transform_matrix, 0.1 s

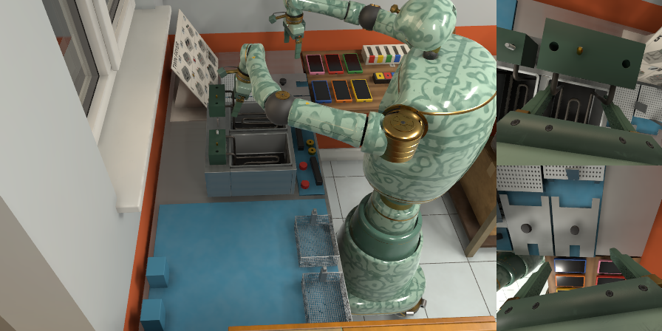R 588 -340 192, 0 0 -100, 70 -71 0, 110. L 620 90 205, 27 16 -95, 48 -87 -1, 88. Base. Camera 20 1121 1226, 31 -59 -75, -89 -46 -1
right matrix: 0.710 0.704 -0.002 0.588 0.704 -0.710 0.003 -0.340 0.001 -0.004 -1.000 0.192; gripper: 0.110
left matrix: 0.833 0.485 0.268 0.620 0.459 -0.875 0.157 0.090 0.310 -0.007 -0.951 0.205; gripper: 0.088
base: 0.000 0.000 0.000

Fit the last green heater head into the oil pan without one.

right matrix: 0.710 0.704 -0.001 0.587 0.704 -0.710 0.003 -0.340 0.001 -0.003 -1.000 0.192
left matrix: 0.830 0.485 0.276 0.620 0.458 -0.874 0.160 0.090 0.319 -0.006 -0.948 0.191; gripper: 0.077
